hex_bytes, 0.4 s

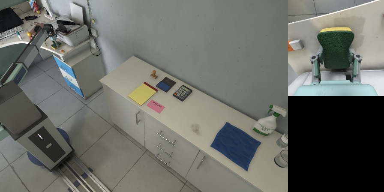R -1041 1260 1836, 0 100 0, -76 0 65, 55. Base. Camera 1648, -1 77 64, 100 1 0

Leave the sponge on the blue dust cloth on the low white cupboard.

8425C54A580080080075D800800800
